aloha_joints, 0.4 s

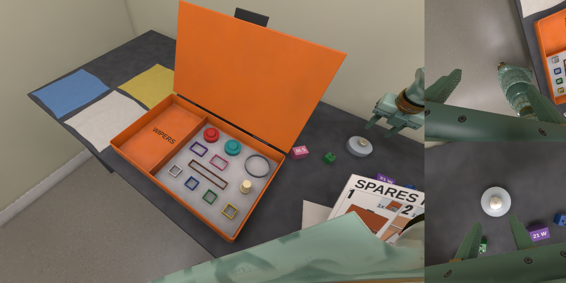R joints 72 91 -94 85 -113 69 -149, 340 -642 132, 9 -12 -99, -81 -58 0, 46. L joints 122 64 -100 100 150 -128 83, 438 364 401, 0 0 -100, 0 -100 0, 110. Torso joints 392. Base. Head -17 54. Camera 117 -21 619, 56 -17 -81, -29 -96 0
[2.121, 1.115, -1.740, 1.749, 2.617, -2.233, 1.441, 1.00, 1.260, 1.596, -1.634, 1.477, -1.971, 1.198, -2.592, 0.42, 0.392, 0.000, 0.000, 0.000, -0.299, 0.950]

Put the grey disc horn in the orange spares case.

[2.121, 1.114, -1.740, 1.748, 2.617, -2.233, 1.441, 1.00, 1.204, 1.504, -1.664, 1.312, -1.843, 1.121, -2.672, 0.87, 0.392, 0.000, 0.000, 0.001, -0.296, 0.950]
